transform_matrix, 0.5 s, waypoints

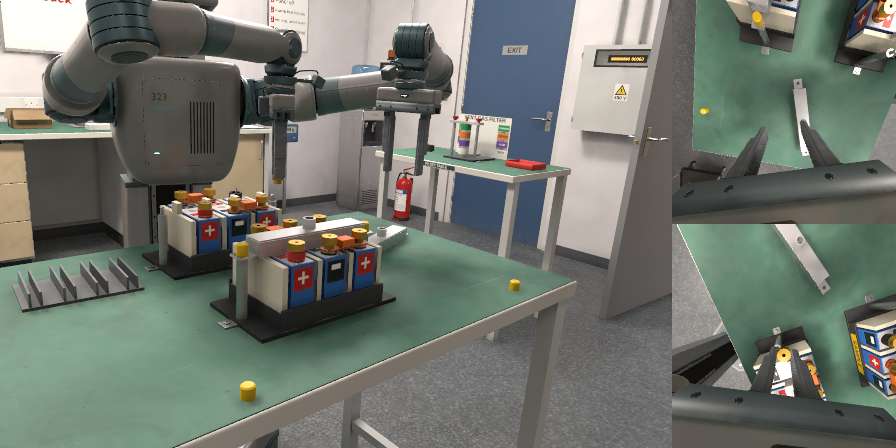R 363 153 179, 0 1 -100, 96 -26 0, 25. L 505 383 203, 0 0 -100, -84 -53 0, 60. Base. Camera 1440 -287 378, -85 46 -26, 47 88 5
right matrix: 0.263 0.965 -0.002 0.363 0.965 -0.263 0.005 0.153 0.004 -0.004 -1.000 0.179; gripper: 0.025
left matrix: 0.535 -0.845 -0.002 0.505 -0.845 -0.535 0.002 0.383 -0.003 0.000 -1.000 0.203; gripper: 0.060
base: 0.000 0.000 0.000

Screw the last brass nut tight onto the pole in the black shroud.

right matrix: 0.255 0.967 -0.005 0.312 0.967 -0.255 -0.001 0.078 -0.002 -0.005 -1.000 0.176; gripper: 0.009
left matrix: 0.535 -0.845 -0.002 0.505 -0.845 -0.535 0.003 0.383 -0.003 0.000 -1.000 0.204
